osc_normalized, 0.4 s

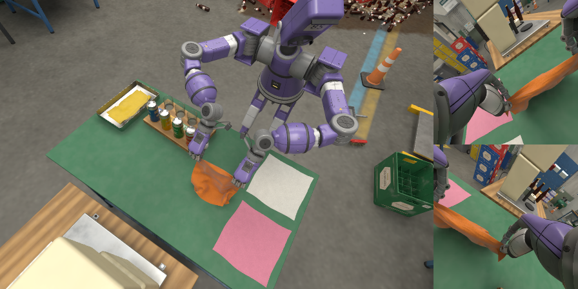R 621 -100 144, 1 1 -100, 100 -2 1, 0, tips 17 44 124, 22 58 124, 3 49 126, -13 47 122. L 622 96 140, 1 0 -100, -100 2 -1, 0, tips 18 -41 123, 21 -59 124, 5 -50 127, -13 -50 122. Base. Camera 1026 172 1035, -48 -23 -85, -53 85 6

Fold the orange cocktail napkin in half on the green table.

[-0.173, 0.002, -0.159, 0.000, 0.000, 0.000, 1.00, 0.000, 0.000, 0.000, 0.000, 0.000, 0.000, 0.000, 0.000, 0.000, 0.000, 0.000, 0.000, -0.175, 0.003, -0.162, 0.000, 0.000, 0.000, 1.00, 0.000, 0.000, 0.000, 0.000, 0.000, 0.000, 0.000, 0.000, 0.000, 0.000, 0.000, 0.000, 0.000, 0.000, 0.000]
